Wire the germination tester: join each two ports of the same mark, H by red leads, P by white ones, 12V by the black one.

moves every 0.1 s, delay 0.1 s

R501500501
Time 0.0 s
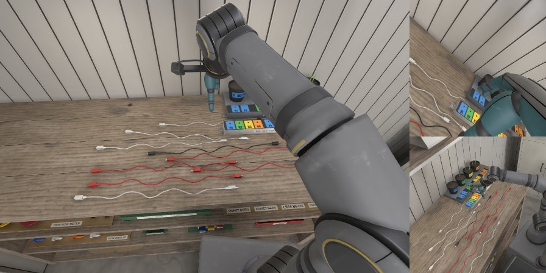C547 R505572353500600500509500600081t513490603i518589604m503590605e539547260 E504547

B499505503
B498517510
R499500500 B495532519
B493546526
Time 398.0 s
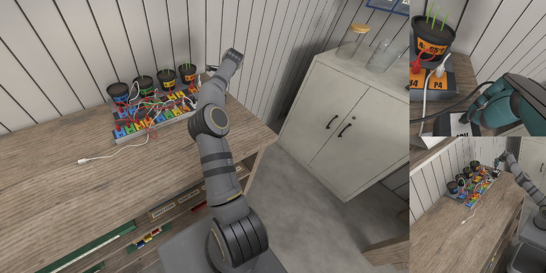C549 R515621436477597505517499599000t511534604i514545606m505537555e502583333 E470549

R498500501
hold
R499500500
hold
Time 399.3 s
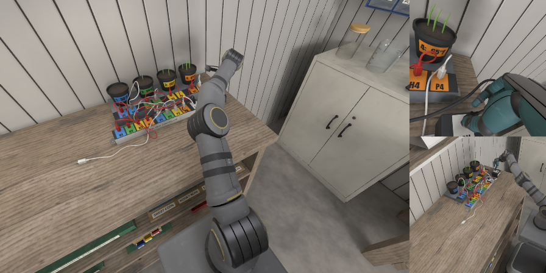C549 R514621436473596506517498599012t513522604i513556605m505536561e502583333 E470549

R504510499501500523500m500501503
R503507500499500518500t500501500
hold
Rm500500501
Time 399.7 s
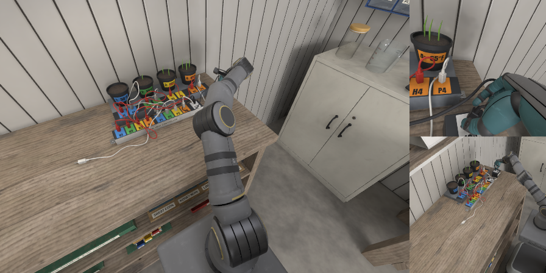C549 R515624436453588509517499599014t513521604i513558605m505537564e505581333 E470549

hold
Rm499500500
hold
Rt500503500i500497500m500500499
R502502500t500505500i500495500
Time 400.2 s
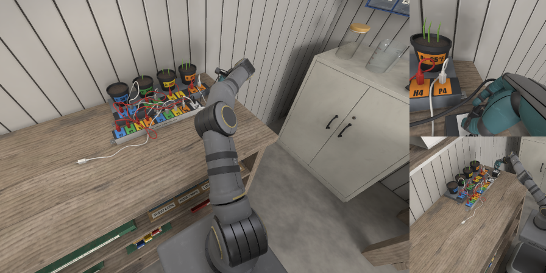C549 R515624436451587509517499599013t513521604i513558605m505537563e506581333 E470549

R504503500i500495500
Rt500504500i500495500
Rt499504500i500495500
Rt500504500i501495500
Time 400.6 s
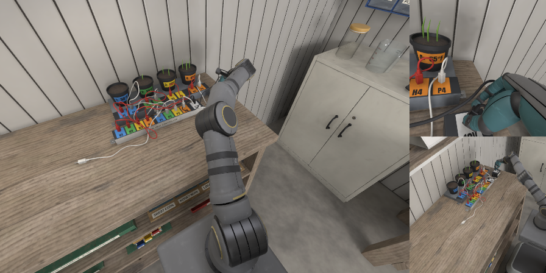C549 R516624436451587509517500598006t513526604i513553605m505537562e507581333 E470549

Rt500504500i500497500
Rt500505500i500500499
Rt500507498i501491497
Rt501514495i503484494m500500497
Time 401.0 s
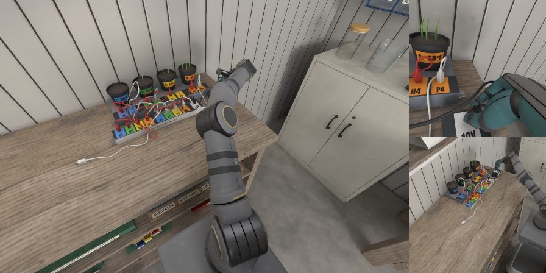C549 R516624436451587509517500598002t513529605i513551606m505537562e507581333 E470549

Rt502519492i504478492
Rt502521491i504477490
R498500500t503523490i504476489m500500497
R497501500t503524489i505475488
